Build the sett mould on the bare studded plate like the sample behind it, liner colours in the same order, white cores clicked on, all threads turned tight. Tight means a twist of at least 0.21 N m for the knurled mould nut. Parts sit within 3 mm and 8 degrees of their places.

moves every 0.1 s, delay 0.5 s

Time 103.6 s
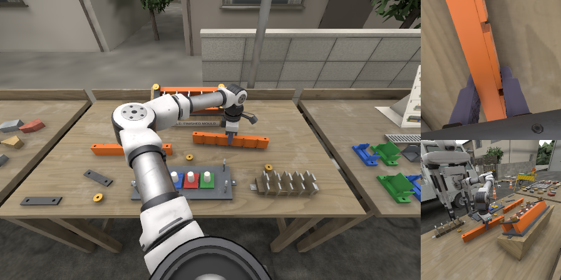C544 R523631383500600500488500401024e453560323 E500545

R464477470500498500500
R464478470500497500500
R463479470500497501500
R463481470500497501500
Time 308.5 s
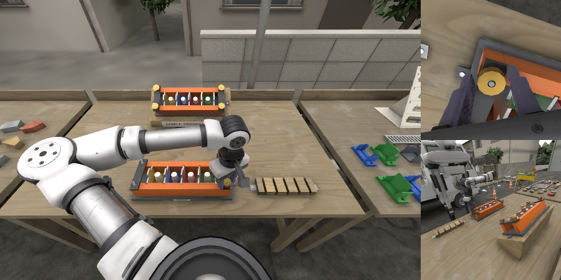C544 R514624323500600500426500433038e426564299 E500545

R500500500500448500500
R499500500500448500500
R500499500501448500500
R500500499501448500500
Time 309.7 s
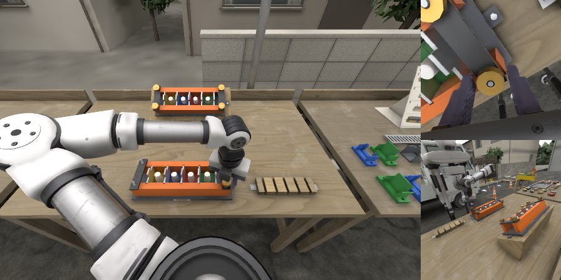C544 R514624323500600500593500464036e429549296 E500545

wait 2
R500500500500521500500
R500500500500543500500
R500500500500552500500e494520503
R500500500500552500500
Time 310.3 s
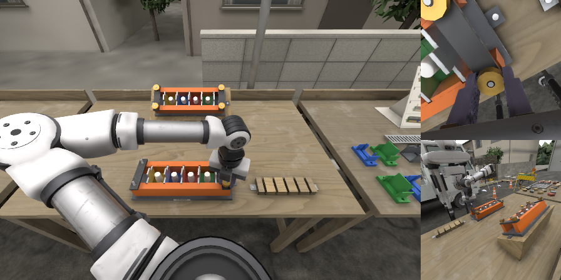C544 R514624323500600500594500465027e429549296 E500545

R500500500500552500500
R500500500499553500500
R501500500499553500500
R501500500499552500500
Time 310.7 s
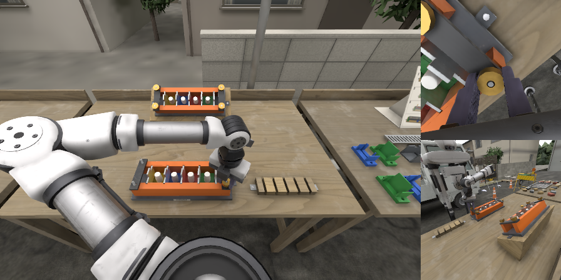C544 R514624322500600500572500430027e428554297 E500545

R501500500499552500500
R500500500499552500500
R500500500499552500500
R501500500499553500500e500516504
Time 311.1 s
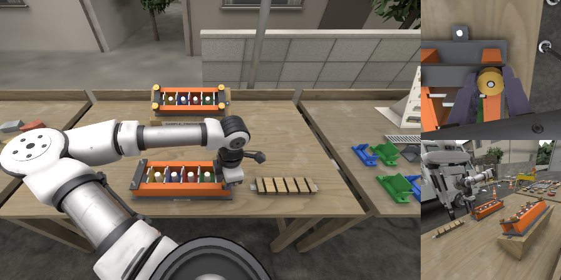C544 R514624323500600500501500400027e427561298 E500545

R501500500499553500500
R501500500499552500500
R501500500500552500500
R501500500500552500500
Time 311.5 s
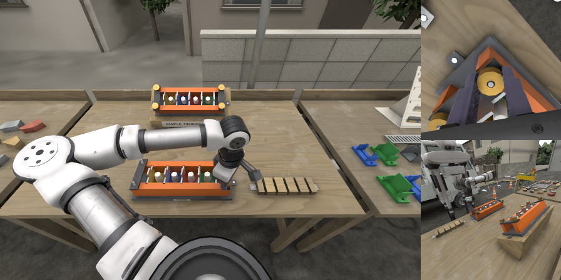C544 R514624323500600500431500428027e426566299 E500545

R501500500500553501500
R501500500500553501500
R501500500500552500500
R500500500500549500511
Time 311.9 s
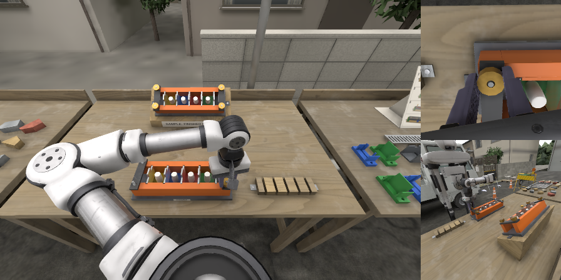C544 R514624322500600500400500498027e426572300 E500545

R501500500500531500500e501509502
R501500500500511500500
hold
R499500500500496500500
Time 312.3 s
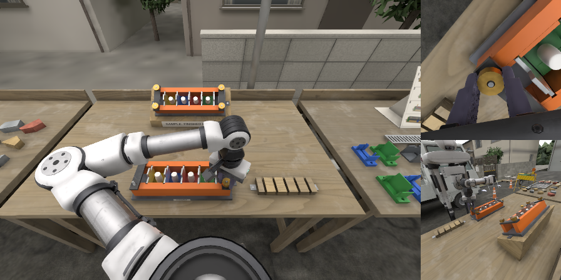C544 R514624322499600500428500570027e427576301 E500545

R499500499500478500500
R500500499500459500500
R500500500500450500500
R500500501500448500500
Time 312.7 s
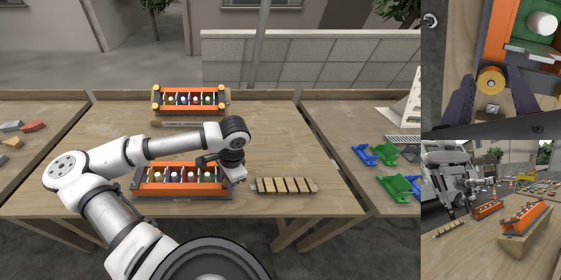C544 R514624322500600500459500591038e427578301 E500545

R500500500500448500500
R500500500500448500500
R500500500500448500500
R500500500500448500500
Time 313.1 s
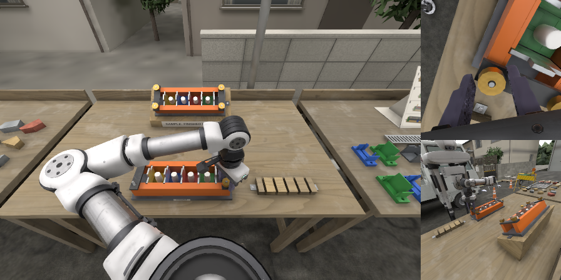C544 R514624322499600500426499567038e427575301 E500545

R500500500501448500500
R500500500501448500500
R500500500500448499500
R500500500500448499500
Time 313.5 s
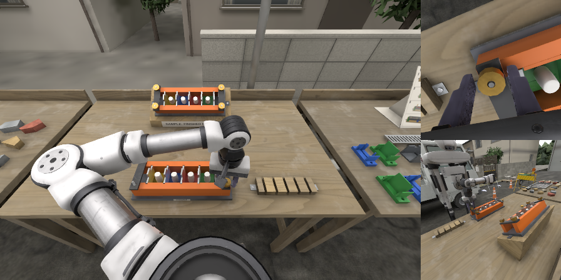C544 R514624322499600500400499495038e427570300 E500545

R500500500500448500500
R500500500500448500500
R500500500501448500500
R500500500501448500500
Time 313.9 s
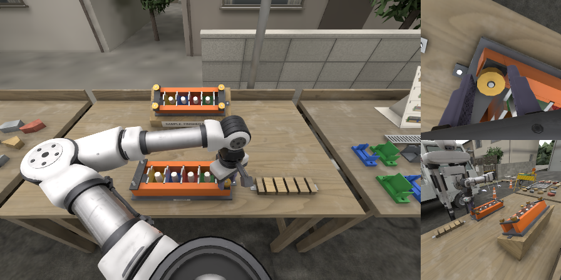C544 R514624322499600500432500426038e427565299 E500545

R500500500500448500500
R500500500500448500500
R500499500500448500500
R500500500500452499477e501489496
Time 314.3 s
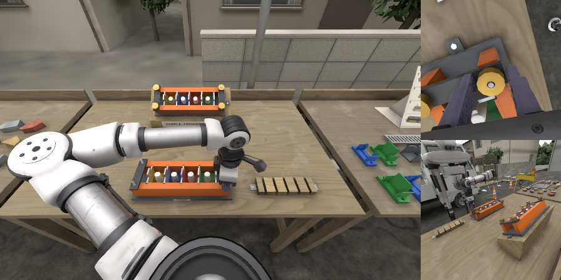C544 R514624323500600500504500400038e427559298 E500545

R500500500501469500500
R500500500501487500500
R500500500500496500500
hold
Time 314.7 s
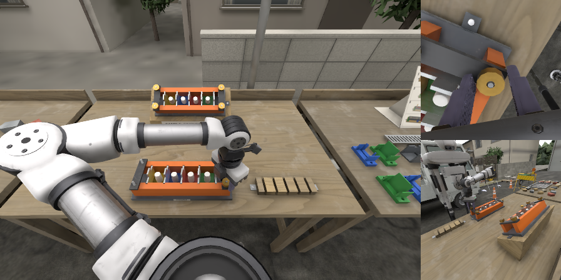C544 R514624322499600500573500432038e428552297 E500545

hold
hold
hold
R500500500500522500500
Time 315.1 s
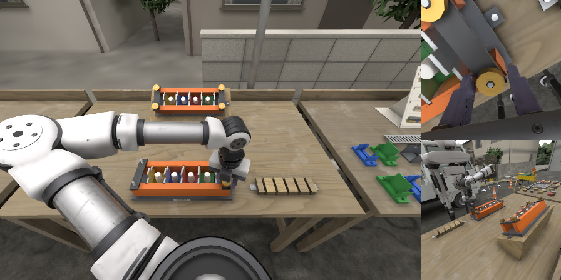C544 R514624323500600501594500465029e428550296 E500545

R500500500500544500500
R500500500499553500500
R500500500499553501500e497518505
R500500500500553501500
R500500500500553501500
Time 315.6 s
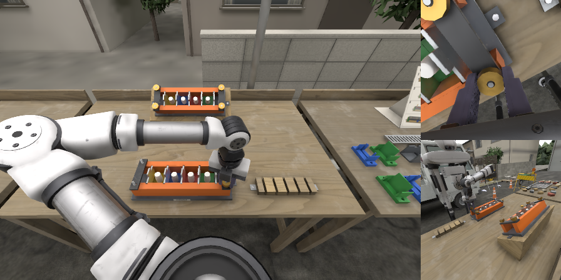C544 R514624323500600501589500454027e428551296 E500545

R500500500500553501500
R500500500500553501500
R500500500500553501500
R500500500500553501500
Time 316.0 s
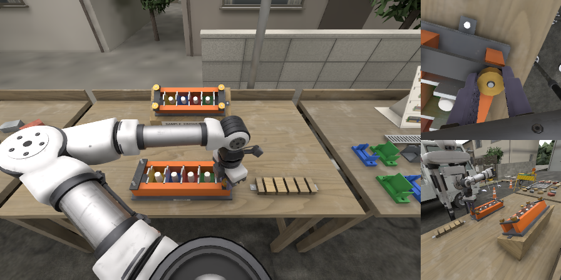C544 R514624322500600501530500404027e427559298 E500545

R500500500500553501500
R501500500500553501500e500513504
R501500500500553501500
R501500500500553501500
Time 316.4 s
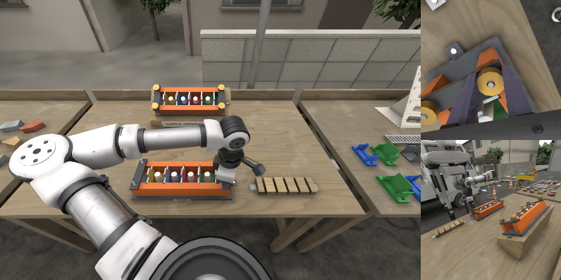C544 R514624322500600500453501412027e426564299 E500545

R500500500500553501500
R501500500500552501500
R501500500500546501500
R501500500500539501500
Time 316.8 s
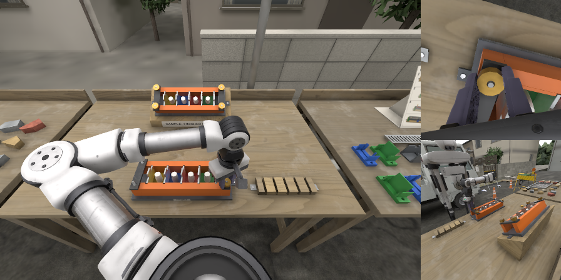C544 R514624322500600500404500472027e426570300 E500545

R501500500500531501500
R501500500500524501500
R501500500500517501500e501506503
R501500500501512501500
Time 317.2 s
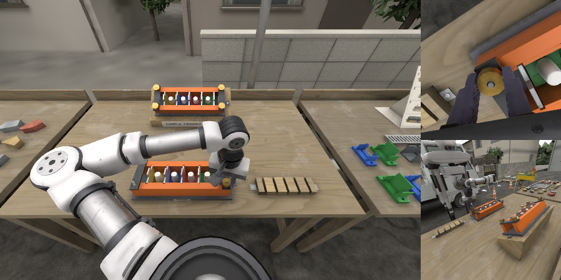C544 R514624322500600500411500545027e426574300 E500545

hold
hold
R501500500500501500500
hold
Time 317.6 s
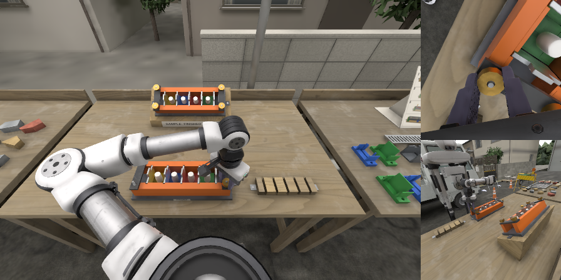C544 R514624322500600500433500575027e427576301 E500545

hold
R501500500500501500512
hold
hold
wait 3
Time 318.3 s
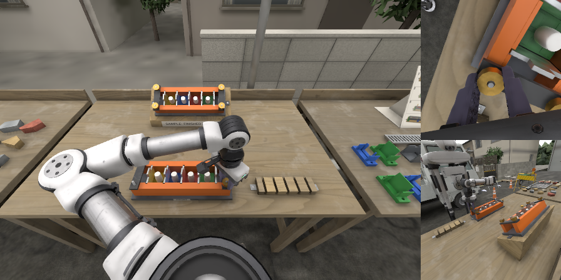C544 R514624323500600500437500578027e427576301 E500545

hold
hold
R499488500
R495477500500497500506
R481478499500485500500
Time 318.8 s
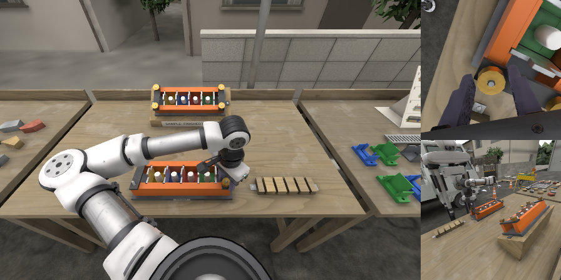C544 R514624323500600500438500578039e427576301 E500545

R466487499500472500500
R456494499500466500500
R451498498500464500500e476487444
R449500498500464501500e479479440
R449500498500464501500e484484442
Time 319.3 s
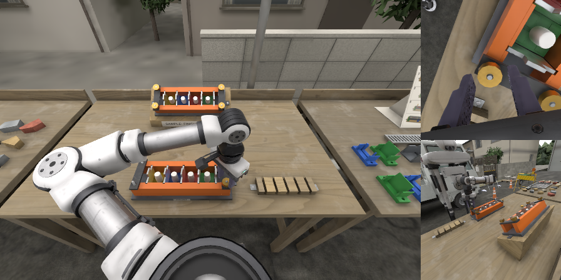C544 R511617322500600500431500572045e424573298 E500545

R450500498500464500500
R450500498500464500500
R450500499500464500500
R449500499500464501500
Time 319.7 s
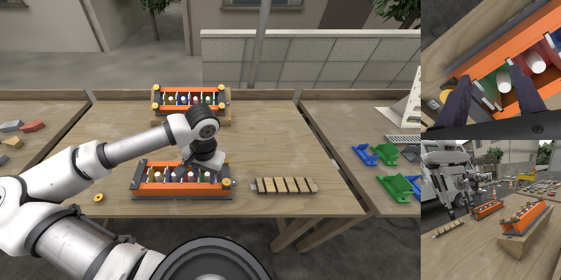C544 R490616322499600500404499527045e414568274 E500545

R449500498500465501500
R450500498500465501500
R450500498500464500500
R450501498500464500500
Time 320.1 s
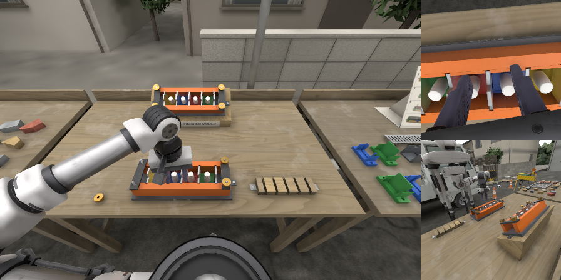C544 R469615322500600500404500473045e410567252 E500545

R450501499500465501500
R451503499500465501500
R453510498500464500500
R454517499500464500500
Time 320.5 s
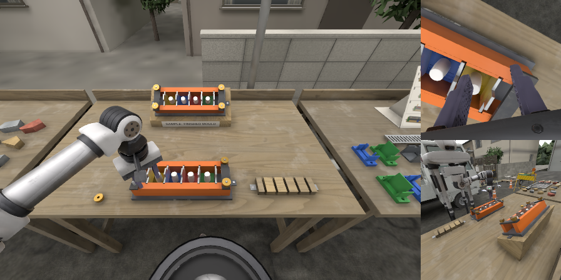C544 R446615321500600500432500427045e411566238 E500545

R456520499500465501500
R459520499500468501500
R466518499500473501500
R474514499500479501500
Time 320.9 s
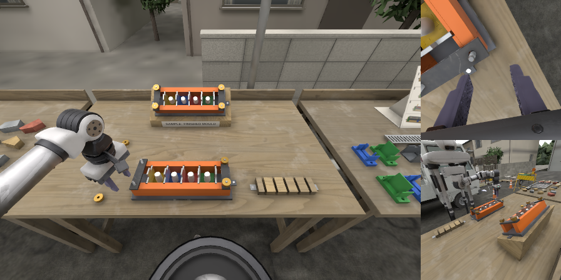C544 R425617321500600500479500402045e412566231 E500545

R487507500500489500500
R496502500500497500500
hold
hold
